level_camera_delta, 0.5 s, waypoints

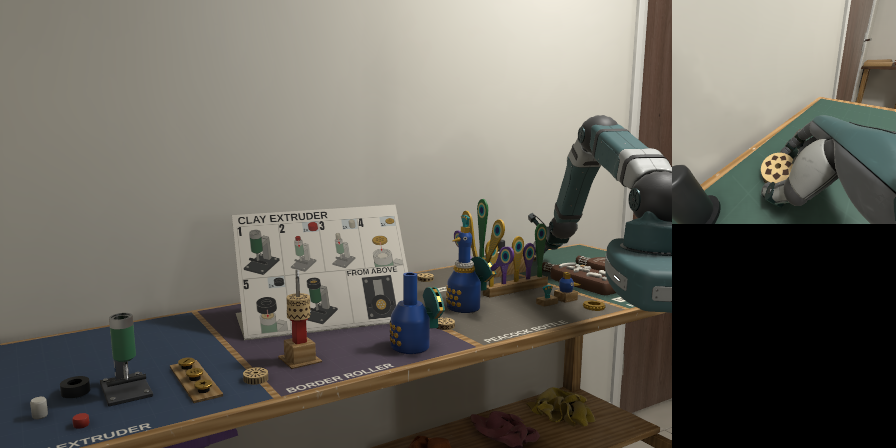R 632 514 2019, -52 71 48, 68 0 74, 29, tips 15 17 125, 15 78 126, 6 44 74. Base. Camera 1328, 0 19 98, 100 2 0

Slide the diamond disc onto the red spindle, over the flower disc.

R500500500500500500483t501512497i502486497m500500496 B500500500
